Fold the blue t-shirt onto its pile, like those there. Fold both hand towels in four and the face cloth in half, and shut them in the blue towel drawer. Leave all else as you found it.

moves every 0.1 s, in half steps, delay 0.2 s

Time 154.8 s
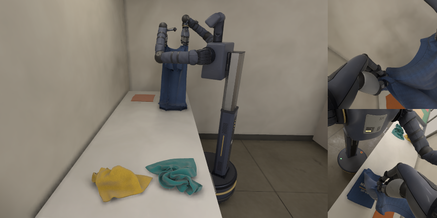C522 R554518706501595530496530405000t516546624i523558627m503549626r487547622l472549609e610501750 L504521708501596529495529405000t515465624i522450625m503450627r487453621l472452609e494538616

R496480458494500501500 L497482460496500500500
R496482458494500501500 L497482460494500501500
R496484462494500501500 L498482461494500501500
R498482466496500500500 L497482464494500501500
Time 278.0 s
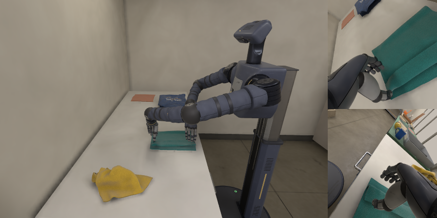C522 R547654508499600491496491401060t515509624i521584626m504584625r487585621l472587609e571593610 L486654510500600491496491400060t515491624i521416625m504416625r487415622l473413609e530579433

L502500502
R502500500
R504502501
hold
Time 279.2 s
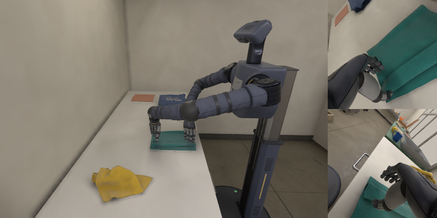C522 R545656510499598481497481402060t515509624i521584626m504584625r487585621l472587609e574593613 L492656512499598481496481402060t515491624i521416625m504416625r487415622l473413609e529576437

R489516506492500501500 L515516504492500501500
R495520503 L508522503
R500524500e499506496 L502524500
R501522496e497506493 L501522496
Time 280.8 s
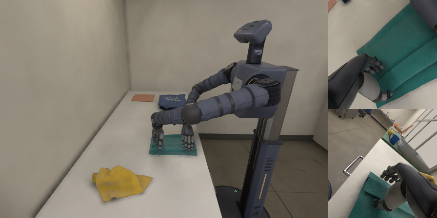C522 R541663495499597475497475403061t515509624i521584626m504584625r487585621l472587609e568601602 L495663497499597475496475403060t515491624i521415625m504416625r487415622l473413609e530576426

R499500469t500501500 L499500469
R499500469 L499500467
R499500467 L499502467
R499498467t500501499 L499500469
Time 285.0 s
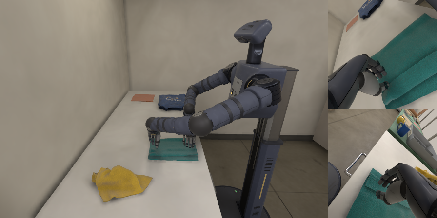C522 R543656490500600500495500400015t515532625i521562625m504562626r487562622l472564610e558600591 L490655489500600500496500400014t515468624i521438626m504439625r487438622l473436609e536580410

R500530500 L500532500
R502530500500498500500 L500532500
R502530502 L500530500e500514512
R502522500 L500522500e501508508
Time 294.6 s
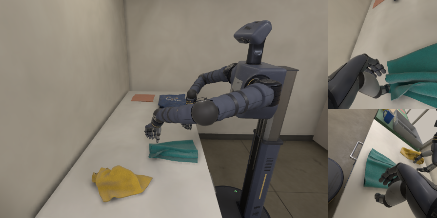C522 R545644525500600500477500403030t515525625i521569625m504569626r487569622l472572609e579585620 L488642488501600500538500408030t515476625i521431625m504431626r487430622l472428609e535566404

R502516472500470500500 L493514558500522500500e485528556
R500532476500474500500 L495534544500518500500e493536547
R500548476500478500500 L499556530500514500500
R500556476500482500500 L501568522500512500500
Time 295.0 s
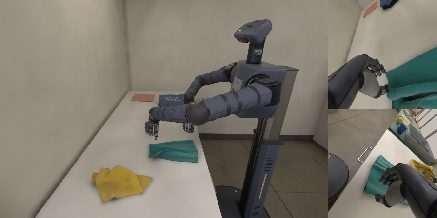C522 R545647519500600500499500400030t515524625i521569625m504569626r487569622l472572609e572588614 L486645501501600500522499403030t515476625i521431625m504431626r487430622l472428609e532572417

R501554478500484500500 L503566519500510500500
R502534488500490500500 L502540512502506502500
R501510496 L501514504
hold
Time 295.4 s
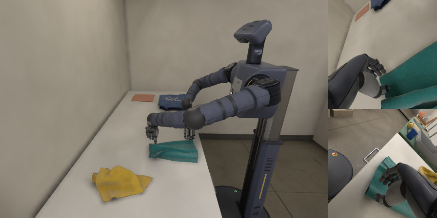C522 R545658514500600501513501401030t515524625i521569625m504569626r487569622l472572609e569594609 L486659505502600499514499401030t515476625i521431625m504431626r487430622l472428609e533582424

hold
hold
hold
R498500500 L496500499
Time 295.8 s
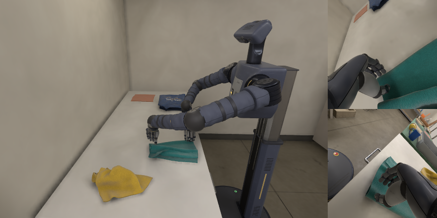C522 R545659514500600501513501401030t515524625i521569625m504569626r487569622l472572609e569594609 L487659505501600500514500401030t515476625i521431625m504431626r487430622l472428609e533582424

R498498500
hold
hold
hold
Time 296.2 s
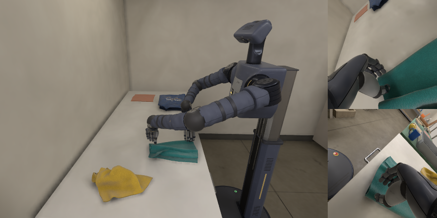C522 R545658514500600501513501401030t515524625i521569625m504569626r487569622l472572609e569594609 L486659505500600500514500401030t515476625i521431625m504431626r487430622l472428609e533582424

R500512502 L498510502
R498526502498498500500 L496520501
R498530502 L496526501
R500528502 L496526499498500500500
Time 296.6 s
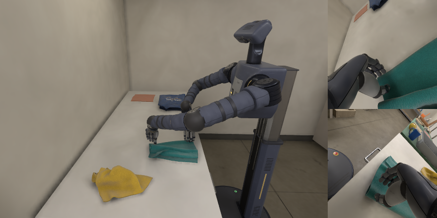C522 R545661514500600500514500401030t515524625i521569625m504569626r487569622l472572609e569595608 L485661506500600500514500401030t515476625i521431625m504431626r487430622l472428609e533584425

R502518500 L498516500
hold
hold
Rt501499500 L500500500
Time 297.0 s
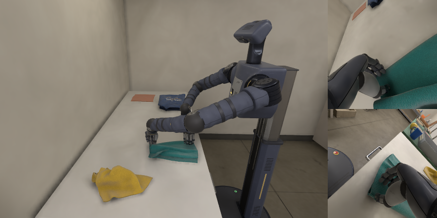C522 R545664515500600500514500401030t514525624i521569625m504569626r487569622l472572609e570596608 L485665506501600499514499401030t515476625i521431625m504431626r487430622l472428609e533586427

hold
R500504500 L500502500
Rt502499500 L500506500
R500506500 L500508500
L500508500
L500508500
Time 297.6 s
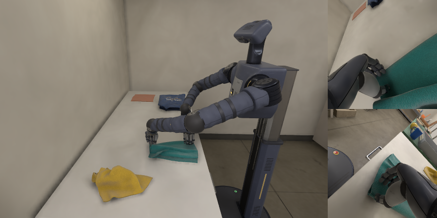C522 R544665515500600500514500401030t514524624i521569625m504569626r487569622l472572609e570596607 L485665506501600499514499401030t515476625i521431625m504431626r487430622l472428609e534587427

R502506500 L500510500t501500499i500499500
Lm501499500
Rt502500501 Lt501499499
hold
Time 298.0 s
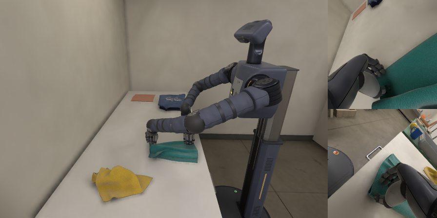C522 R544665514500600500514500401030t515524624i521569625m504569626r487569622l472572609e570596607 L485666506500600500514500401030t515477624i521432625m504432625r487430622l472428609e534587428

Lt501500500
R500508502 Lt500497500i500501500m499500500r500506500l500506500
R500506502 Lt501492499i500504499m500502500
Rt499500500 L500510498t501488498i500506499m500503500
Rm500501499 Lt501491498l500502500
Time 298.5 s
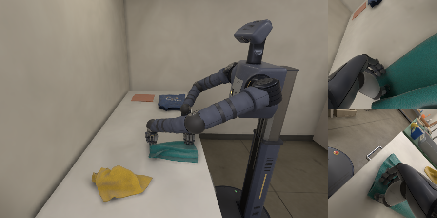C522 R545665514500600500514500401030t516525625i521569625m504569626r487569622l472572609e570596607 L485666506500600500514500401027t515474624i521433625m504432625r487434622l472432609e534587428

L500508498t500496499i500502500r500502500l500502500
Lt500501501r500503500l500503500
Rt499503499i500498500m500499500r500497500l500498500
Rt499506500i500495500m500496501r500494500l500495500 Lt501489497i499507498m500504499
R498504500 Lt503474489i499515495m500508498r500502500l500501500
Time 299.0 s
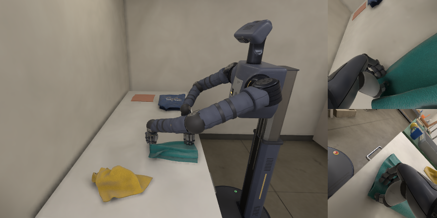C522 R545665515500600500514500401030t515525625i521569625m504570625r487569622l472572609e570596607 L485666506500600500514500401017t516468623i521436624m504435624r487437622l472436609e534587428

R498506500t500504500i500495500m500496500r500494500l501494500 L500510498t505463481i499521492m500511496l500502500
Rt500505500i500495500m500495500r500494500l501494500 Lt504469483m500510497r500502500
Rt500506500i500495500m500495500r500494500l500494500 Li499519492m500509497r500502500l500502500
R500506502i500494500m500495500r500494499l500495500 L500510498t504470483i499520492m501510497r500503500l500503500
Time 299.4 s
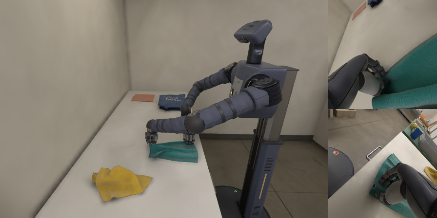C522 R545666514500600500514500401021t515530625i521565626m504565625r487562622l472566609e570597607 L485666506500600500514500401003t516459621i521441623m504440623r487440622l472438609e534587428

Rt501507500i500493500m500495500r500494499l500494500 Li500521492m501510497r500503500l500503500
R500508502t501504499i500493499m500494499r500494500l500494500 Lt505469482i502522492m501510497r500503500l501503500
Ri500495499m500494500r500495500l500494500 Li502523491m500511496r500503500l501503500
Ri500497499m500494500r500495500l500494500 L501510496t505468481m500511496r500503500
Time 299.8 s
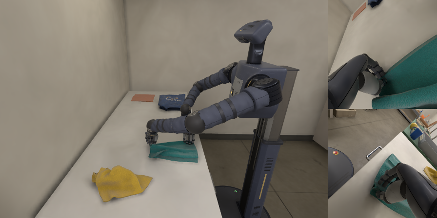C522 R545665514500600499514499401014t514532626i521561627m504561626r487555622l472558610e570597607 L485666506500600500514500401002t515458621i519441624m504441624r487443622l472441609e534587428

Rt502504499m500494499r500494500l500494500 Lt506467480i502523490m500511495l500502500
R499506504m500493499 Li504523490r500502500l500502500
Rm500493499 Lt506466480i503524490m501511495
hold
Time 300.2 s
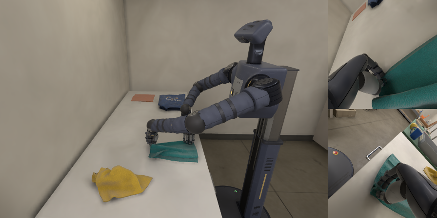C522 R545665514500600499514499401011t513531625i521559626m504556626r487549622l472551610e570597607 L485666506500600500514500401001t515458621i518441624m503443624r487446622l473444609e534587428

R500508502t503517496i499492498m500496498r501501499l501502500 Lt505466480m502512496l500501500
Rt505533487i499483494m501492495 Li500525489r500501500l500501500
Rt508547475i498476489m501487493l500501500 Lt505465479m501512495r500502500
Rt509546473i498476488m501486492r500499500l500499500 Li499526488m500512494l500501500
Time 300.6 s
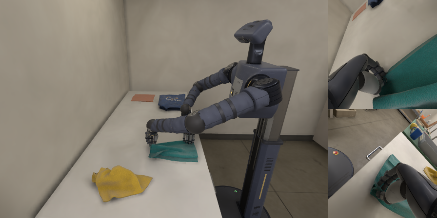C522 R545665514500600499514499401007t513533625i521556625m504553626r488548622l473550609e570597607 L485666506500600500514500401000t516458622i519442625m504444624r487447622l473446609e534587428

R500506502t508544474 L503512496m500513494l500501500
Rt508544474m501485492 Lt504464478r500501500
Rm502484492l500499500 Ll500501500
Lr500501500l500501500
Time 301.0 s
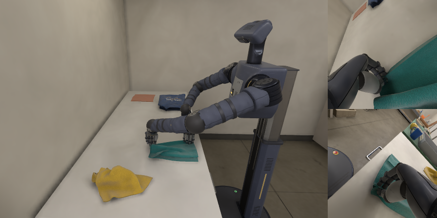C522 R545665514500600499514499401002t513537624i521554625m503554626r487549622l473550610e570596607 L485666506500600500514500401000t517458622i522442625m503445624r487449622l472447609e534587428

Ri498476488r500498499 Li497526488
Rt508544474 Ll500501500
hold
L501512496i497526488m502512495r501501500
Lt504463477
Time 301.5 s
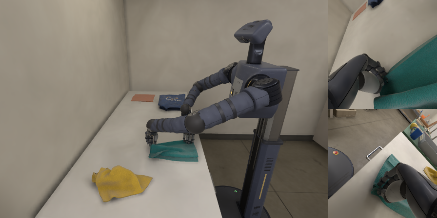C522 R545665514500600499514499401002t513538624i520555625m501553626r487548622l472549610e570596607 L485665506500600500514500401000t517458622i522443626m502447625r488450622l472448609e534587428

Li497527487l500501500
Lt504462477r500501499
Lm503512494
Lr500501500
L503512496t504462476l500501500
L503512496
R498506502
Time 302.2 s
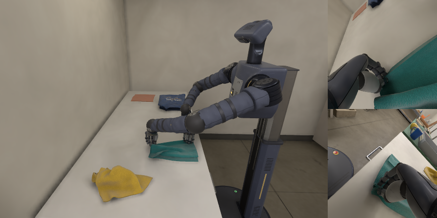C522 R545665514500600499514499401002t513538624i520555625m501553626r487548622l472549610e570596607 L485665506500600500514500401000t518458623i522443626m506446625r488451622l472449609e534587428

hold
R498504502502502500500 L501508496500502500500
R498500502504504499500 L501504494502504500500
R498492500506504499500 L503496496502504500500
R499482496504504499500 L500486498502504500500i497528487
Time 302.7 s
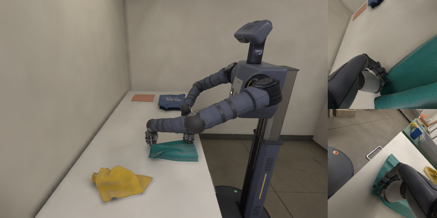C522 R545665515500600501513501401002t513538624i520555625m501554626r487548622l472549610e570596607 L485665506500600501513501401000t518458623i522443626m506446625r488451622l472450609e534587427

R501474494504504501500 L500476502504504501500
R501470494506504501500r500499500 L499468504506504499500
R501466494506504501500 L502466502506504499500m499513493r500501500
R501462492506504499500 L500464502504504501500t503462476
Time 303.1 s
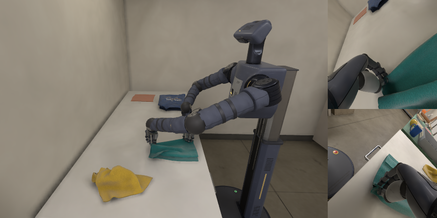C522 R545660514500600505510505401002t513538624i520554625m501554626r487548622l472549610e568595607 L485661506500600504510504401000t518458623i521443626m506446625r488451622l472450609e534586425

R502460490506504499500 L500460502504506501500
R502456490506504499500 L500456502506506499500i498528486
R502452490506504501500 L500452500506504499500e496480485
R502450488506504501500 L500450498506504499500e497476483
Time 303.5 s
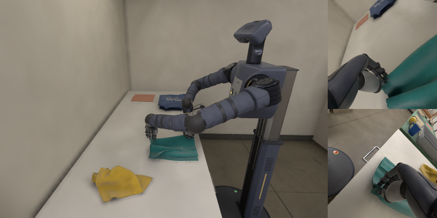C522 R545651512501600509507509401002t512537624i520554625m501554626r487548622l472549610e565592606 L485652507500600508506508400000t518457622i521443627m504446625r488452622l472450609e533584422

R500448488506504499500 L500450498506504501500e497478483
R500448488506504499500 L498446498508504501500e497480483
R502446486508504499500 L499444496506504499500
R502442484508504501500 L501442496506504499500
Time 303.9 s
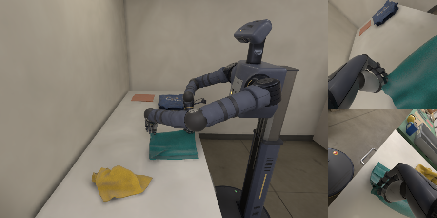C522 R545642510501599513504513401002t512537624i520554625m501554626r487548622l472549610e562589605 L485642507500599512504512401000t518457622i521443627m504446625r488452622l472450609e533580420

R500440484506504501500 L501442496506504501500
R500440484506504501500 L501440494506504501500
R500440484506504499500 L499438494506504499500
R500440484506504499500 L499440492506504499500e500474484
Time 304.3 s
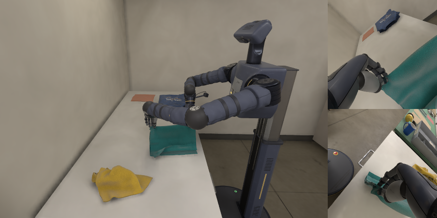C522 R545628507501598518501518402002t512537624i520554625m501554626r487548622l472549610e554583600 L485628506500599517500517401000t518457622i521442627m504446625r488452622l472450609e533574415

R500440484506504501500 L500440490506502501500
R500442484506502501500 L500442490506502501500
R500444484504502501500e473462478 L500444490504502499500
R500446484504502501500 L499446492504504499500
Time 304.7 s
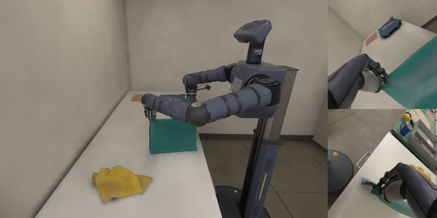C522 R545616504501598522498522402002t512537624i520554625m501554626r487548622l472549610e549578596 L485617504500598521498521402000t518457622i521442627m504446625r488452622l472450609e533570412

R500450486504502499500 L501450492504504501500
R500454488504502499500 L499454492504502501500
R500458488504502501500 L499458492
R500462488 L499462492502500500500e501482492
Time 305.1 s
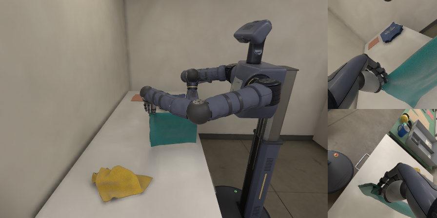C522 R545604501502597525497525403001t512537624i520554625m501554626r487548622l472549610e543569589 L485604502501597524496524403000t518456622i521442627m504446625r488452622l472450609e533566409

R499474494502500500500 L501474496502502500500e501482494
R500490498 Le500490498
hold
hold
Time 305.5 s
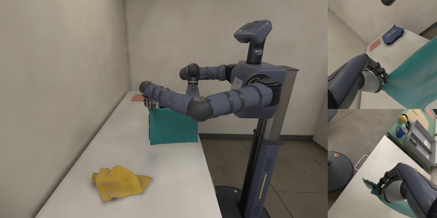C522 R545598499501596526496526404001t512538624i520554625m501554626r487548622l472549610e541566586 L485599501501597525495525403000t518456622i521442627m504446625r488452622l472450609e533563408

hold
L500500498
hold
R502500500
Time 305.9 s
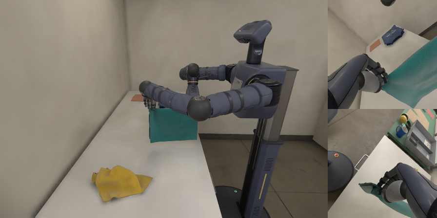C522 R545598499501596526496526404001t512538624i520554625m501554626r487548622l472549610e541566586 L485599501501597525495525403000t518456622i521442627m504446625r488452622l472450609e533563408

hold
R502500500
hold
hold
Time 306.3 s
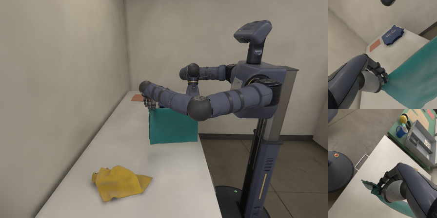C522 R545598499501596526496526404001t512538624i520554625m501554626r487548622l472549610e541566586 L485599501501597525495525403000t518456622i521442627m504446625r488452622l472450609e533563408

hold
hold
hold
hold
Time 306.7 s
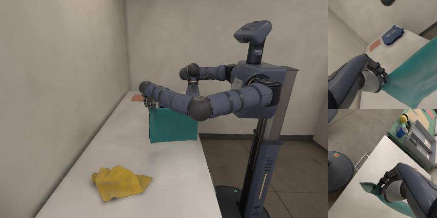C522 R545598499501596526496526404001t512538624i520554625m501554626r487548622l472549610e541566586 L485599501501597525495525403000t518456622i521442627m504446625r488452622l472450609e533563408

hold
hold
hold
hold
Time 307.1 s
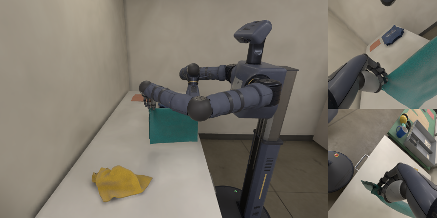C522 R545598499501596526496526404001t512538624i520554625m501554626r487548622l472549610e541566586 L485599501501597525495525403000t518456622i521442627m504446625r488452622l472450609e533563408

hold
hold
hold
hold
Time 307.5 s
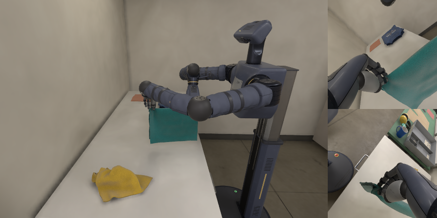C522 R545598499501596526496526404001t512538624i520554625m501554626r487548622l472549610e541566586 L485599501501597525495525403000t518456622i521442627m504446625r488452622l472450609e533563408

hold
hold
hold
hold
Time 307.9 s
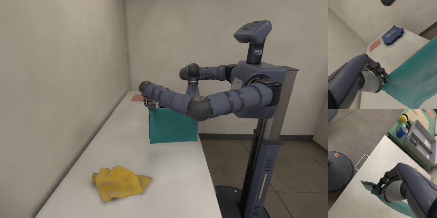C522 R545598499501596526496526404001t512538624i520554625m501554626r487548622l472549610e541566586 L485599501501597525495525403000t518456622i521442627m504446625r488452622l472450609e533563408

hold
hold
hold
hold
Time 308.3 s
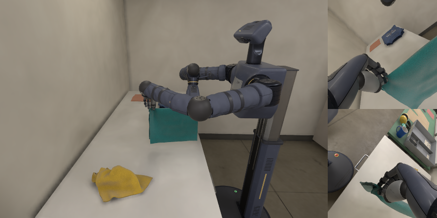C522 R545598499501596526496526404001t512538624i520554625m501554626r487548622l472549610e541566586 L485599501501597525495525403000t518456622i521442627m504446625r488452622l472450609e533563408

hold
hold
hold
hold
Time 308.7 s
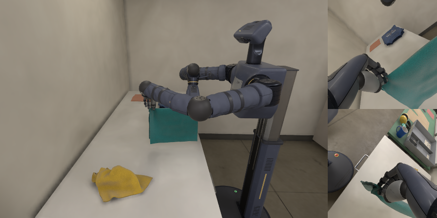C522 R545598499501596526496526404001t512538624i520554625m501554626r487548622l472549610e541566586 L485599501501597525495525403000t518456622i521442627m504446625r488452622l472450609e533563408

hold
hold
hold
hold
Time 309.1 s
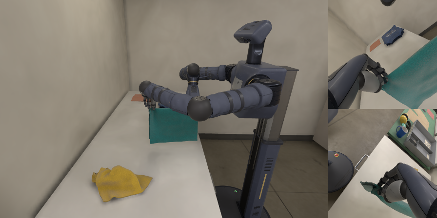C522 R545598499501596526496526404001t512538624i520554625m501554626r487548622l472549610e541566586 L485599501501597525495525403000t518456622i521442627m504446625r488452622l472450609e533563408

hold
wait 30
R500502500 L500502500
R500512500e500510500 L500512500e500514500
R500528500e500526500 L500528500e500532500
